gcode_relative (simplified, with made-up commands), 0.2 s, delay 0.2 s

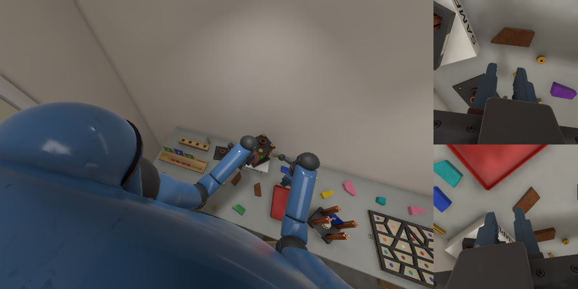R 494 -137 217, 0 0 -100, -97 25 0, 24. L 480 99 186, 0 0 -100, -97 26 0, 24. Base. Camera 94 35 945, 48 29 -83, 51 -86 0

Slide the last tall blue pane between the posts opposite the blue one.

M100 (base) -8.5 49.2 5.4
